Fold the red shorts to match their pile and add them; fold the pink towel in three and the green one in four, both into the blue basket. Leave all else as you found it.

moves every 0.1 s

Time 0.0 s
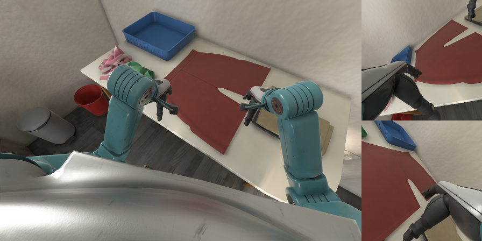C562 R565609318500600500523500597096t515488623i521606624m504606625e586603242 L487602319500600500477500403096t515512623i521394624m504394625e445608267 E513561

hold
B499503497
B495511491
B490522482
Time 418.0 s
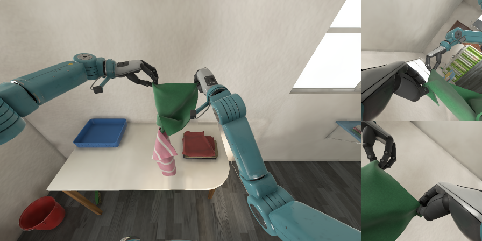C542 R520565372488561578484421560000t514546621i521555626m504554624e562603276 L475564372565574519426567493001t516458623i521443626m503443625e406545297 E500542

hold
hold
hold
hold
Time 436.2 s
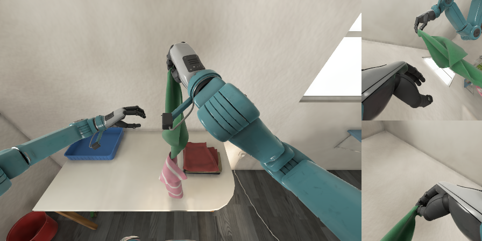C542 R497538339471553580482415550000t514546621i521555626m504554624e571582294 L459603359579554531450584481039t515479625i521426625m504426625e393575279 E500542

L517519500501499498500i500499500
L518518500501498499500i500501500m500501500
L520518500500498499500
L521516500500499499500
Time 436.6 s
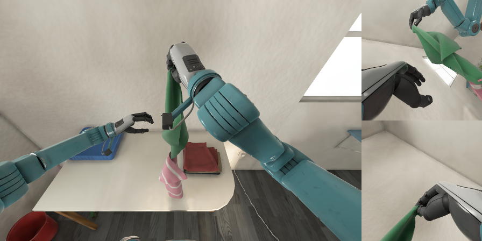C542 R497538339471553580482415550000t514546621i521555626m504554624e570582294 L466611359579551533453586480039t515480625i521426625m504426625e398581280 E500542

L522516500501499499500t500499500i500501500m500501500
L523514501501499498500
L524514501500499498500i500501500
L525512501500498499500t501496499i500502500m500501500
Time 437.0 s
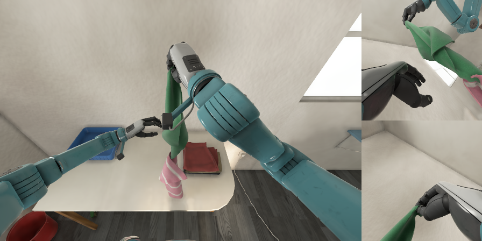C542 R497538339471553580482415550000t514546621i521555626m504554624e570582294 L476617360580549534455587480037t515479625i521427625m504427625e406586281 E500542

L526510501501498499500t500499500i500501500
L527508502t500496500i500501500m500501500
L526506503501499499500t500501500
L517504502500499499500
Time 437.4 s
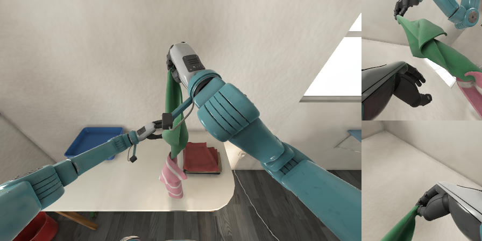C542 R497538339471553580482415550000t514546621i521555626m504554624e570582294 L487621361580547537457588481033t515476624i521429625m504428625e414590283 E500542

hold
hold
hold
hold
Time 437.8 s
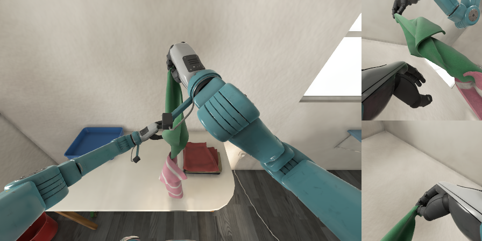C542 R497538339471553580482415550000t514546621i521555626m504554624e571582294 L489621361580547537457588480035t515478624i521429625m504428625e415590283 E500542

hold
hold
hold
hold
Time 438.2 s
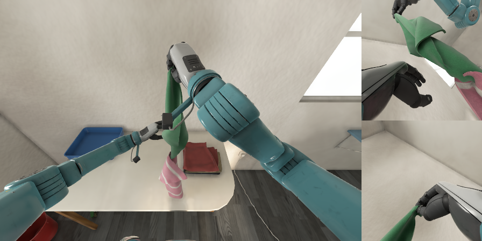C542 R497538339471553580482415550000t514546621i521555626m504554624e570582294 L489621361580547537457588480035t515478624i521429625m504428625e415590283 E500542

hold
hold
hold
hold
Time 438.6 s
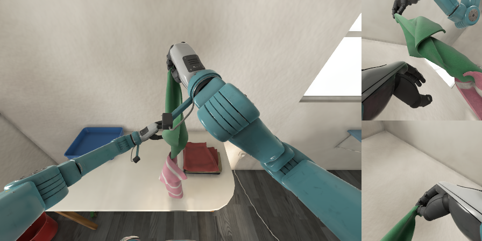C542 R497538339471553580482415550000t514546621i521555626m504554624e570582294 L489621361580547537457588480035t515478624i521429625m504428625e415590283 E500542

hold
hold
hold
hold
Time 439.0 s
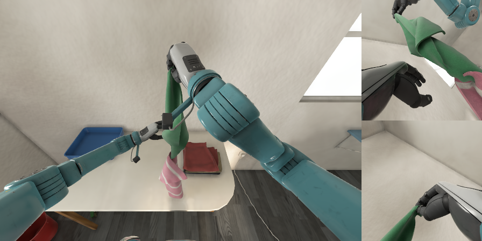C542 R497538339471553580482415550000t514546621i521555626m504554624e571582294 L489621361580547537457588480035t515478624i521429625m504428625e415590283 E500542

hold
hold
L498499500499500500500i500499500
L488495499494498498500i500500501
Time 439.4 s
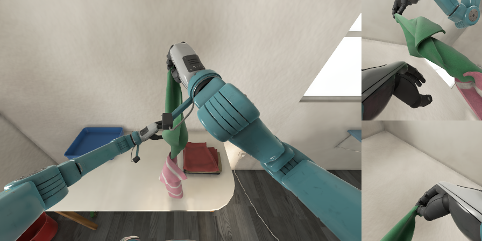C542 R497538339471553580482415550000t514546621i521555626m504554624e570582294 L488621361580547537457588480035t515478624i521429625m504428625e414590283 E500542

L477490498489496496500i500499500
L472488496487495495500t500496500i500502500m500501500
L472488496486495495500t500500501i500501500m500499500
L475488496486495495500t500497500i500503500m500501500
